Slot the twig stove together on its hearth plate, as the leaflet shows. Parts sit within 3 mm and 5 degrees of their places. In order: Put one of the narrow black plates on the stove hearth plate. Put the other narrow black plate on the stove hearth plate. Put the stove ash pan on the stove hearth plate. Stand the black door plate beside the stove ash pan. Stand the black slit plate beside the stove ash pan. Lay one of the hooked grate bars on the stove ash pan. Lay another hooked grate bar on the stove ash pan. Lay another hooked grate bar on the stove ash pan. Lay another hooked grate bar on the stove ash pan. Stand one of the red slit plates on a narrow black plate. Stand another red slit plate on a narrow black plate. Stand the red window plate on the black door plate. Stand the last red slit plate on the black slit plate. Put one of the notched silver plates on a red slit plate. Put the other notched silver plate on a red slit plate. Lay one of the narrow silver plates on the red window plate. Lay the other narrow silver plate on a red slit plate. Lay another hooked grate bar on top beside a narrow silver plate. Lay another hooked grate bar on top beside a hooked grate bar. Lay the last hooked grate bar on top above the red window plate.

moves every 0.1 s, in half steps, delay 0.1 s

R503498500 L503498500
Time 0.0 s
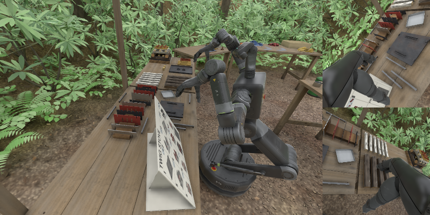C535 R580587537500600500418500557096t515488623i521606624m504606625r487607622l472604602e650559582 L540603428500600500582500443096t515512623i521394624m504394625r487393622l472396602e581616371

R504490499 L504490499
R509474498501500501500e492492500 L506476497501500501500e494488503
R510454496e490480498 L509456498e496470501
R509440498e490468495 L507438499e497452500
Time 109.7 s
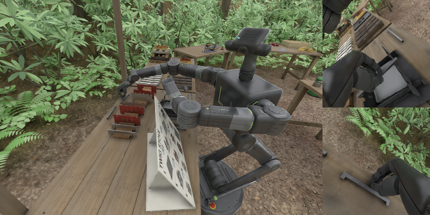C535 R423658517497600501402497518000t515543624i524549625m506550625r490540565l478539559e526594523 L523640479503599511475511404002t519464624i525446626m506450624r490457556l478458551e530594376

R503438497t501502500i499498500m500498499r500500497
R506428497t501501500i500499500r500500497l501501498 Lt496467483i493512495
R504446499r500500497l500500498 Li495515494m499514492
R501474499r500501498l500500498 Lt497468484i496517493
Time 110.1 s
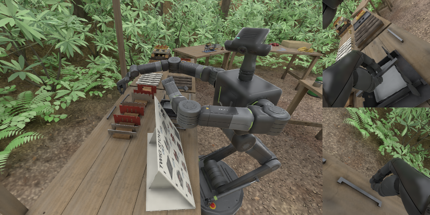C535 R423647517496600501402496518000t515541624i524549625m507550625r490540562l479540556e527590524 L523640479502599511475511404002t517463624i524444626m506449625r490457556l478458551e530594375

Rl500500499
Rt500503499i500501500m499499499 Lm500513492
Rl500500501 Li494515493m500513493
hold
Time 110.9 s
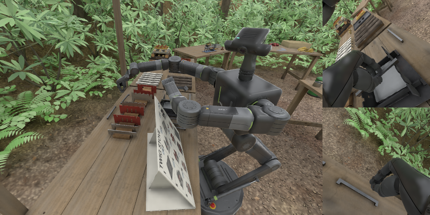C535 R423643517496600501402496518000t514540624i523548625m506550625r491541561l479540555e527588525 L523640479502599511475511404002t516463623i524444626m505448625r490457556l478458551e530594375

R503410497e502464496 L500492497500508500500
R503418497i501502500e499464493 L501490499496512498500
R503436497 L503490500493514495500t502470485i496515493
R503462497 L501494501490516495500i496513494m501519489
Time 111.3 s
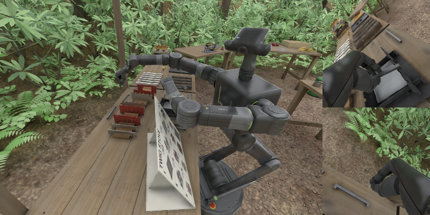C535 R423628517496600501402496518000t514540624i523548625m506550625r491541561l479540555e528582525 L523639479503600509470509405002t510462623i524447625m504445627r490457556l478458551e530594377

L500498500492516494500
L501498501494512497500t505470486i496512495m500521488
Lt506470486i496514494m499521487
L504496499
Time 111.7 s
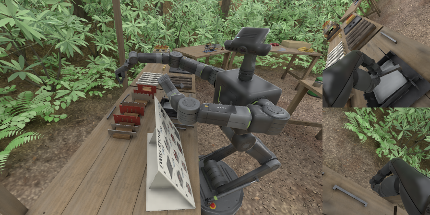C535 R423625517496600501402496518000t514540624i523548625m506550625r491541561l479540555e528580524 L523639479507600503461506408002t510462623i524447625m507445627r490457556l478458551e531595382

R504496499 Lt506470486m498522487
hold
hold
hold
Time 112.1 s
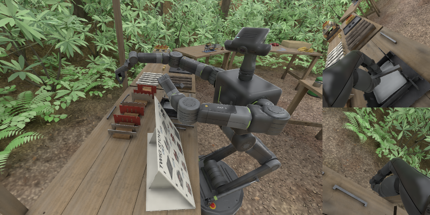C535 R423625517496600501402496518000t514540624i523548625m506550625r491541561l479540555e528580524 L523639479507600503461506408002t510463623i523447625m506445627r490457556l478458551e532595383

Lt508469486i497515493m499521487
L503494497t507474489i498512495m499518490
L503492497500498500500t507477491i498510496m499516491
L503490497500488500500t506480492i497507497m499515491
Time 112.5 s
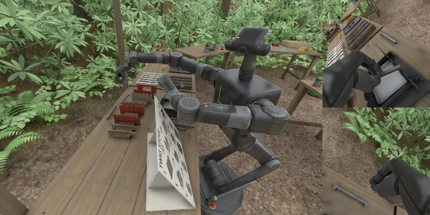C535 R423625517496600501402496518000t514540624i523548625m506550625r491541561l479540555e528580524 L523639479507600503461506408002t512463623i525448625m506445627r490457556l478458551e532595383

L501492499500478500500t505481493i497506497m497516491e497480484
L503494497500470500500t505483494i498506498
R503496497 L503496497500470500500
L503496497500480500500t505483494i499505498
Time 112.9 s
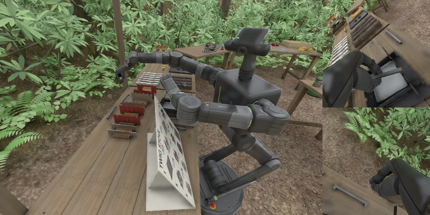C535 R423625517496600501402496518000t514540624i523548625m506550625r491541561l479540555e528580524 L523638479507600504476506403003t513464624i524448625m510445626r490457556l478458551e531591380

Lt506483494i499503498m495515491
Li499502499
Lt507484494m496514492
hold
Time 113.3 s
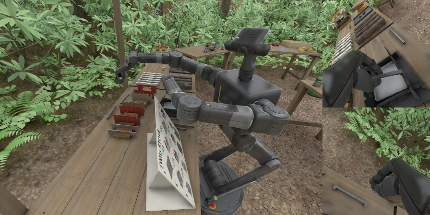C535 R423625517496600501402496518000t514540624i523548625m506550625r491541561l479540555e528580524 L523638479507600505481506402003t512464624i524449625m507444627r490457556l478458551e531590378

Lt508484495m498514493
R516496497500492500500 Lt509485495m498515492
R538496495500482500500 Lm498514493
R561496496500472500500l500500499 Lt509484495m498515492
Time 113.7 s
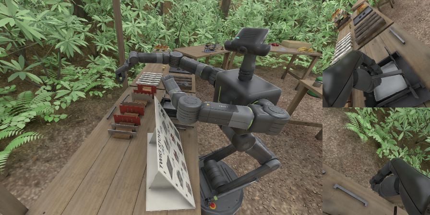C535 R426625517496600501401496513000t514540624i523548625m506550625r491541561l479540555e530580527 L523638479507600505481506402003t513464624i524448625m509444626r490457556l478458551e531590378

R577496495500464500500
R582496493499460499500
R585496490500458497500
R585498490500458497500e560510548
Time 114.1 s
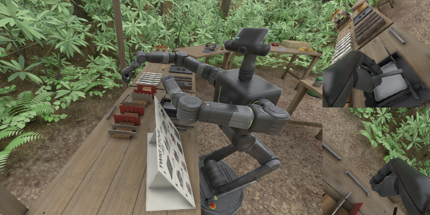C535 R439625516496600500400496492000t514540624i523548625m506550625r491541561l478540555e539582537 L523638479507600505481506402003t513464624i524448625m508444627r490457556l478458551e531590378

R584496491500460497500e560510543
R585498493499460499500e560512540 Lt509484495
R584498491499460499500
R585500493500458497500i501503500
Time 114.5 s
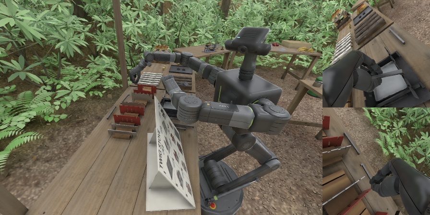C535 R454625515497600499406497466000t514540624i523547625m506550625r491541561l478540554e551584546 L523638479507600505481506402003t513464624i524448625m508444627r490457556l478458551e531590378

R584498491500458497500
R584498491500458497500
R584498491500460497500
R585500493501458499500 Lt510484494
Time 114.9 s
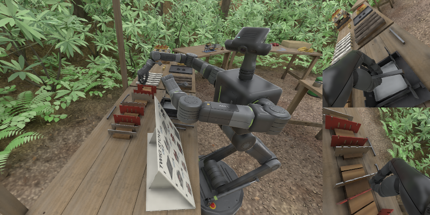C535 R472625514498600499421498439000t514540624i524548625m506550625r491541561l478540554e564588552 L523638479507600505481506402004t513464624i524448625m508444627r490457556l478458551e531590378

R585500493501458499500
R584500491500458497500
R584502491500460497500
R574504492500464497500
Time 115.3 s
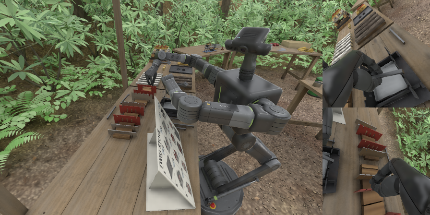C535 R488626513499600499440499420000t514540624i524548625m506550625r491541561l478540554e573590555 L523638479507600505481506402004t514464624i524448625m508444627r490457556l478458551e531590378

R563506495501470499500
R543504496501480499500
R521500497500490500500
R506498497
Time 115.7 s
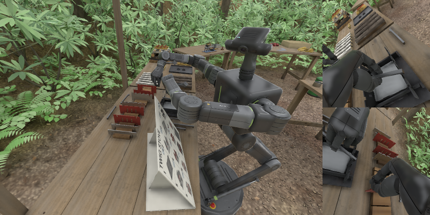C535 R497627512500600500452500412000t514540624i524548625m506550625r491541561l478540554e578591556 L523638479507600505481506402004t514464624i524448625m508444627r490457556l478458551e531590378

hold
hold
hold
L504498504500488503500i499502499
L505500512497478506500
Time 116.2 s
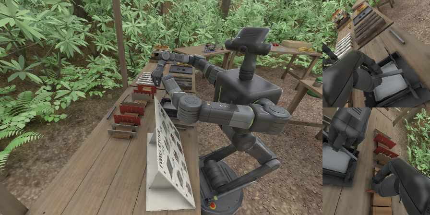C535 R497627512500600500453500412000t514540624i524548625m506550625r491541561l478540554e578591556 L523638480506600505482506402004t514464624i524448625m508444627r490457556l478458551e531589378

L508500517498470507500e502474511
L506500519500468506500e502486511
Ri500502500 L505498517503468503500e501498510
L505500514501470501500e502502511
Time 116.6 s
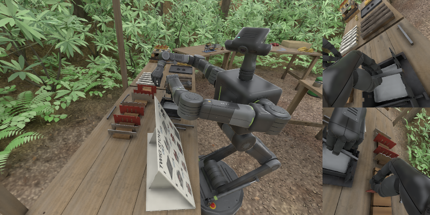C535 R497627512500600500453500412000t514540624i524548625m506550625r491541561l478540554e578592556 L524638483502600505502505400004t515464624i524448625m508444627r490457556l478458551e531586379

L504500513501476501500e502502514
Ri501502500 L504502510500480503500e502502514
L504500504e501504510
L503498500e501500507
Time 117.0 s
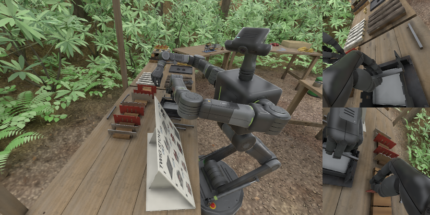C535 R497627512500600500453500412000t514540624i523548625m506550625r491541561l478540554e578592556 L524639486501600505514505401004t515464624i524447625m508444627r490457556l478458551e531587380

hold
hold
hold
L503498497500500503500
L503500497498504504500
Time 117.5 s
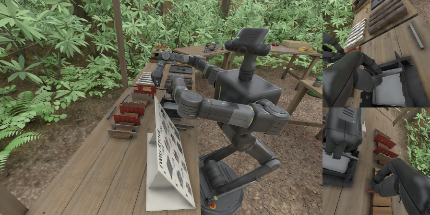C535 R497627512500600500453500412000t514540624i524548625m506550625r491541561l478540554e578592556 L524639486500600505514505401004t515464624i524447625m508444627r490457556l478458551e531587381

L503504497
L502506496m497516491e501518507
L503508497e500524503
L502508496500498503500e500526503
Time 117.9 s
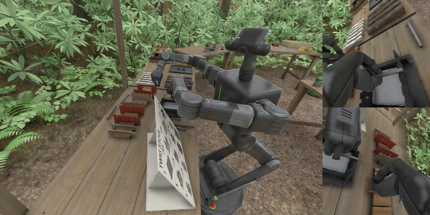C535 R497627512500600500453500412000t514540624i524548625m506550625r491541561l478540554e578592556 L525640486499600505512505401004t515464624i524447625m507444627r490457556l478458551e531588381

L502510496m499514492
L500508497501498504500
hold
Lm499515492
